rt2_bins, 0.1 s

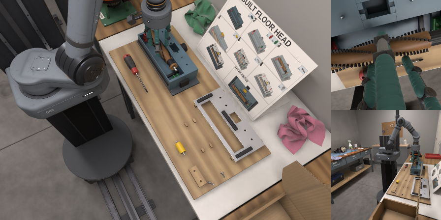R 59 423 130, 0 0 -100, 87 50 0, 58. Base. Camera 652 127 894, -39 22 -89, 49 87 0

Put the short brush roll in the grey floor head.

0 128 128 126 128 128 128 159 128 128 128
